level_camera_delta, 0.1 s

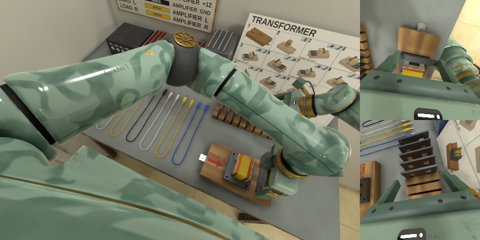R 298 507 330, -64 71 30, 42 0 91, 110. L 236 483 101, 0 100 -1, -42 -1 -91, 95. Base. Head 25 60. Camera 576, 0 86 51, 100 0 0

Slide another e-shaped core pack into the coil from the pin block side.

R500500500 L495527512500499499490 B500500500 E501500
